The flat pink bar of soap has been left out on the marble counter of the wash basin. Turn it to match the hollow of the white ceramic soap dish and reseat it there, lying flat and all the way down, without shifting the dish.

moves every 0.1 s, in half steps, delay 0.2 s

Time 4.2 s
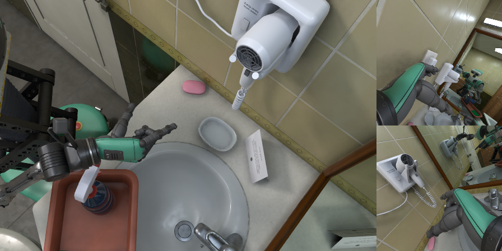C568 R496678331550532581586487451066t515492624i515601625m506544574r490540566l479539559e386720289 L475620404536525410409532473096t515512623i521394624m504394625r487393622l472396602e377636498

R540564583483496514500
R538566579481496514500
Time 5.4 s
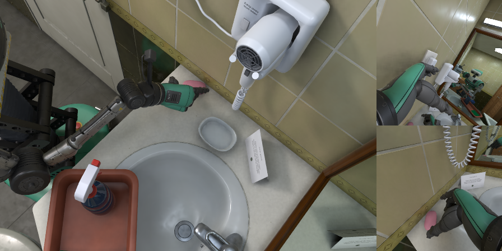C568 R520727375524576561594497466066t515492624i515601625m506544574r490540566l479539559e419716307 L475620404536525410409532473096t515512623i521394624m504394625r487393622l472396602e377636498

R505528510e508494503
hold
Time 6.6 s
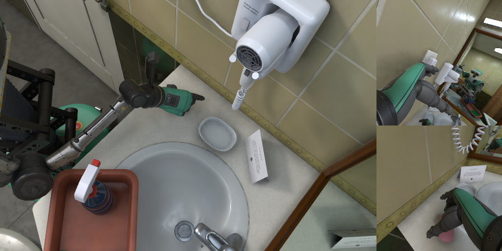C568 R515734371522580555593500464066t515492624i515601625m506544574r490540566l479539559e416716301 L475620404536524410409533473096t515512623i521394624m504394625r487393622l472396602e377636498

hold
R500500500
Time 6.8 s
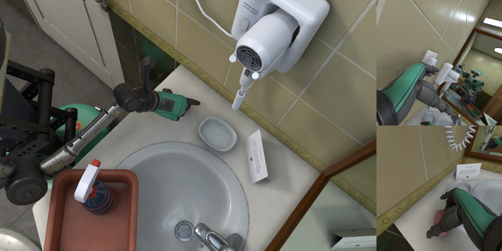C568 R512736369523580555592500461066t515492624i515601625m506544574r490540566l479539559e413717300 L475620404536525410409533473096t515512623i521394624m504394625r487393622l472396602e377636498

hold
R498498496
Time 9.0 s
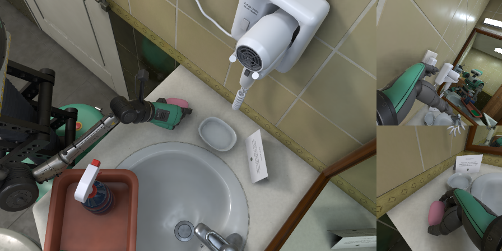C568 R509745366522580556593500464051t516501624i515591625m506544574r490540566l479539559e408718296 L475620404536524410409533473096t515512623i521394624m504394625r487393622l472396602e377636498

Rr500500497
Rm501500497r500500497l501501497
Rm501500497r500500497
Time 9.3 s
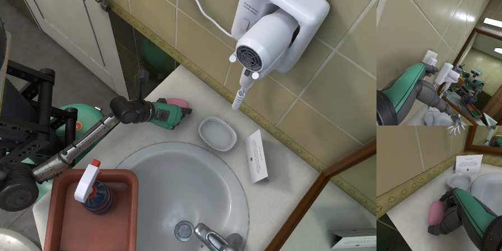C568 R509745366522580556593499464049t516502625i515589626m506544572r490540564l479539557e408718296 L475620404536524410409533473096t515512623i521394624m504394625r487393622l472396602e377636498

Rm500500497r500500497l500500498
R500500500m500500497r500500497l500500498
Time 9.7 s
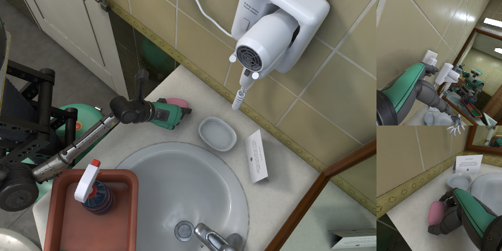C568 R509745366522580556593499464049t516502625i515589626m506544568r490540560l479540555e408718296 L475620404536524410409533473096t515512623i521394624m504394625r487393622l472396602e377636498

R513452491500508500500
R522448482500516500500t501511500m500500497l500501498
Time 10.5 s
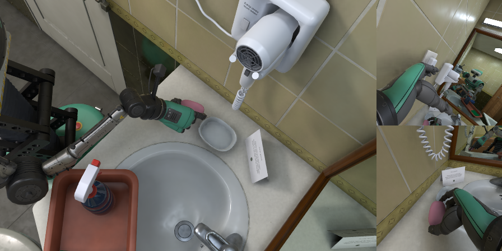C568 R522730356534580550583500444049t515503625i515589626m506545563r490541557l478542551e416716301 L475620404536524410409532473096t515512623i521394624m504394625r487393622l472396602e377636498

R556512454498526498500
R541518468500524498500
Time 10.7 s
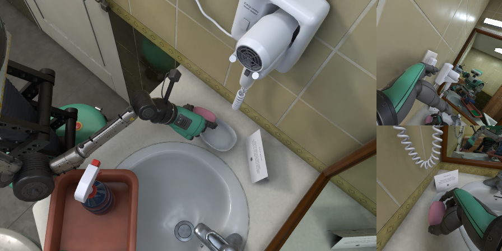C568 R532730347540580545574500433050t515503625i515589626m506545563r490542556l478542551e422713303 L475620404536525410409532473096t515512623i521394624m504394625r487393622l472396602e377636498

R523518484500518500500
R509514493500514500500
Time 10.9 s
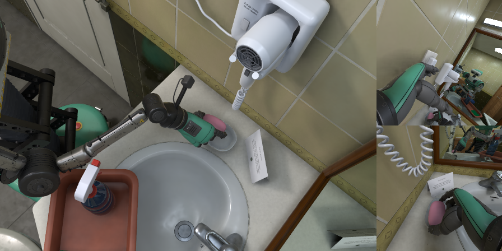C568 R538731343544580540568500426050t515502625i515589626m506545563r490542556l478542551e424712306 L475620404536525410409532473096t515512623i521394624m504394625r487393622l472396602e377636498

hold
hold
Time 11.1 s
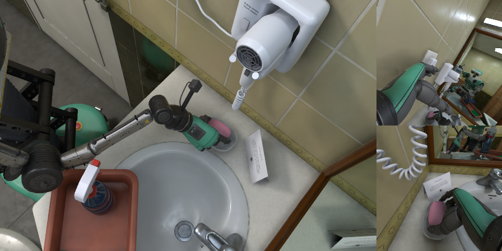C568 R540733341547580538563500422050t515502625i515589626m506545563r490542556l478542551e425712307 L475620404536525410409532473096t515512623i521394624m504394625r487393622l472396602e377636498

hold
R498510500500502500500e501498494
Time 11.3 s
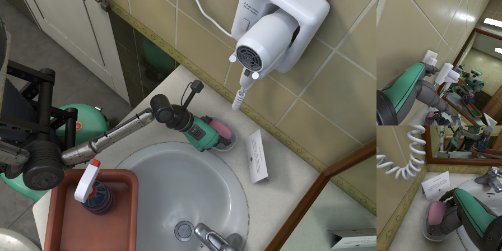C568 R540734341548580537561500421050t515502625i515589626m506545563r490542556l478542551e425712308 L475620404536524410409532473096t515512623i521394624m504394625r487393622l472396602e377636498

R498522500e501498492
R498528500500502500500e499500494
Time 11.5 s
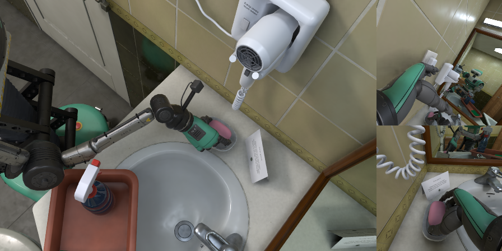C568 R540734341548580537561500421050t515502625i515589626m506545563r490542556l478542551e425712308 L475620404536524410409532473096t515512623i521394624m504394625r487393622l472396602e377636498

R498528500500502500500e501498494
R500522500e501498494
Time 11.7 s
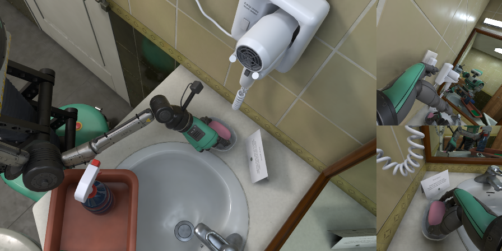C568 R540737341548580536560500420050t515502625i515589626m506545563r490542556l478542551e425711307 L475620404536524410409532473096t515512623i521394624m504394625r487393622l472396602e377636498

R500514500
hold
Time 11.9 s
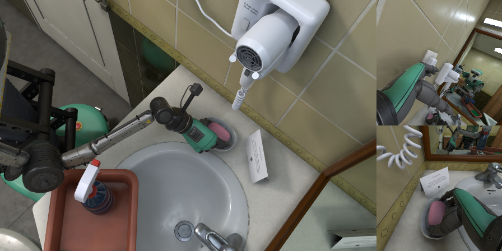C568 R540740341548580536560500420050t515502625i515589626m506545563r490542556l478542551e425711306 L475620404536524410409532473096t515512623i521394624m504394625r487393622l472396602e377636498

R500502500
hold
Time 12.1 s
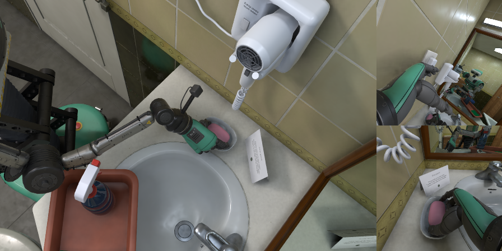C568 R540741341548580536560500420050t515502625i515589626m506545563r490542556l478542551e425711306 L475620404536524410409532473096t515512623i521394624m504394625r487393622l472396602e377636498

hold
Rt501509500i500492500r500501500
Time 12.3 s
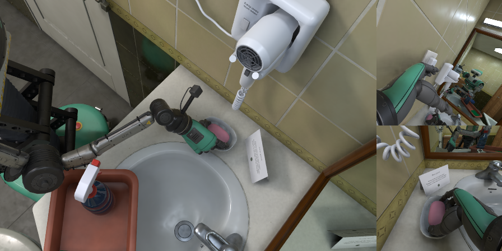C568 R540741341548580536560500420050t516502625i515589626m506545563r490542556l478542551e425711306 L475620404536524410409533473096t515512623i521394624m504394625r487393622l472396602e377636498

Rt500503500i500497500
Rt500499500i500501500r500499500
Rr500499500
R500498500
R500488500
R500476498t500497500i500502500
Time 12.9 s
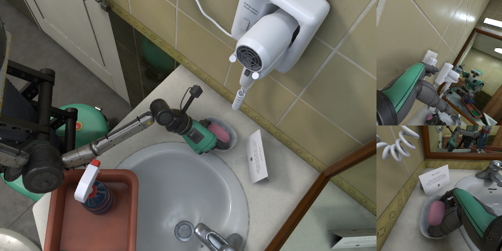C568 R540741341548580536560500420051t516501624i515590626m506545563r490542556l478542551e425711306 L475620404536524410409532473096t515512623i521394624m504394625r487393622l472396602e377636498

R498462498t500491500i500509500m500499503r500499502l500499502
R494450497500502500500t499487498i500514498m500499506r500499504l501498503
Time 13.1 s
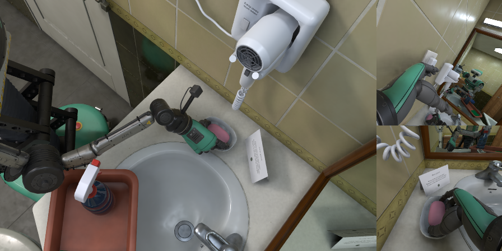C568 R540741341548580536560500420052t516501624i515591626m506545563r490542556l478542551e425711306 L475620404536524410409532473096t515512623i521394624m504394625r487393622l472396602e377636498

R485436495502506498500t499491498l501498505
R475430490503508494500m500500506r500499506l500499503
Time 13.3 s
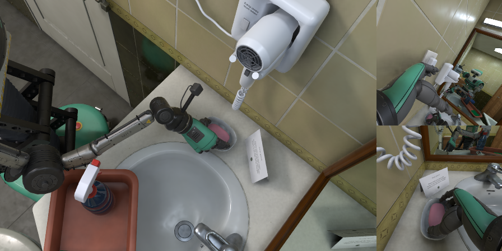C568 R540737341548580536560500420057t516498625i515594626m506545563r490541556l478541551e425711306 L475620404536524410409532473096t515512623i521394624m504394625r487393622l472396602e377636498

R462432486503510494500m500500506l500500502e484508479
R452442485505512493500t500499500i500501500r500500504l500500502e480510478
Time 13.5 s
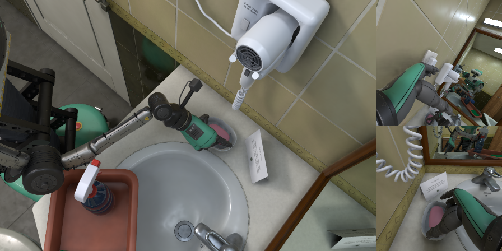C568 R539730340550579535558500419069t515490623i515603624m506544568r490541560l478540554e425711305 L475620404536524410409532473096t515512623i521394624m504394625r487393622l472396602e377636498

R450454485503510494500m500500503r500500502
R454466486504508496500r500500502
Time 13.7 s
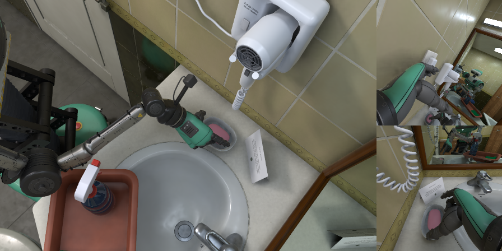C568 R535723339553577535555499417070t515489623i515604624m506544571r490540563l478540556e424712303 L475620404536524410409532473096t515512623i521394624m504394625r487393622l472396602e377636498

R465478489502506498500l501500502
R475486492
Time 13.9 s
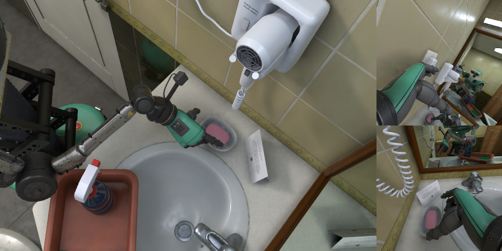C568 R528717337557575533551499414072t515488623i515605624m506544574r490540565l478539557e420714300 L475620404536524410409533473096t515512623i521394624m504394625r487393622l472396602e377636498

R488494497
R496498500502500500500l500500501
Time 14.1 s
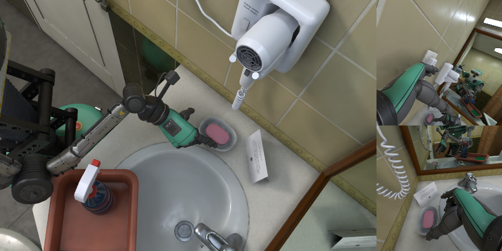C568 R525715336558575533550500413072t515488623i515605624m506544574r490540566l479539558e418714299 L475620404536524410409533473096t515512623i521394624m504394625r487393622l472396602e377636498

hold
hold
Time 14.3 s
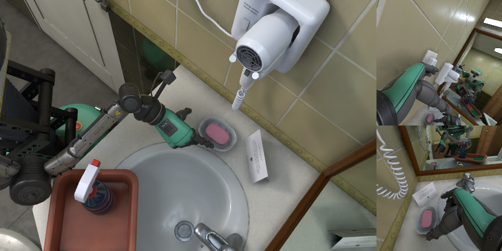C568 R524714335558575533550500413072t515488623i515605624m506544574r490540566l479539559e418714299 L475620404536524410409533473096t515512623i521394624m504394625r487393622l472396602e377636498

hold
hold
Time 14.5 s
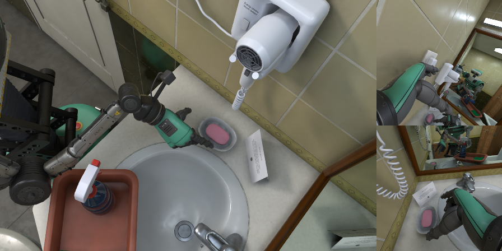C568 R524714336558574533549500413072t515488623i515605624m506544574r490540566l479539559e418715299 L475620404536524410409532473096t515512623i521394624m504394625r487393622l472396602e377636498

hold
hold
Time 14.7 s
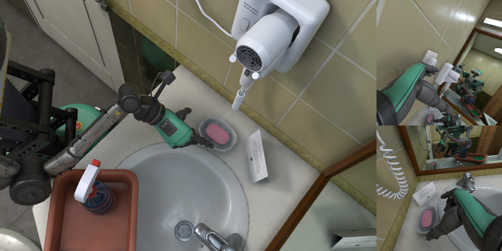C568 R524714336558574533549500413072t515488623i515605624m506544574r490540566l478539559e418715299 L475620404536524410409532473096t515512623i521394624m504394625r487393622l472396602e377636498

hold
hold
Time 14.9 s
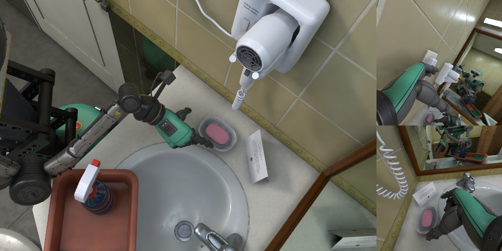C568 R524714336558574533549500413072t515488623i515605624m506544574r490540566l478539559e418715299 L475620404536524410409532473096t515512623i521394624m504394625r487393622l472396602e377636498

hold
hold
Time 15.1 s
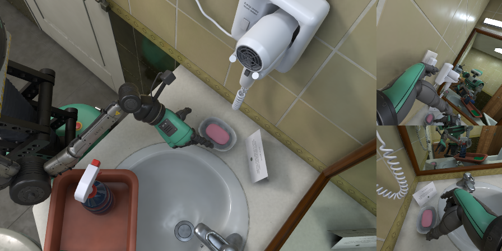C568 R524714336558574533549500413072t515488623i515605624m506544574r490540566l478539559e418715299 L475620404536524410409532473096t515512623i521394624m504394625r487393622l472396602e377636498

done
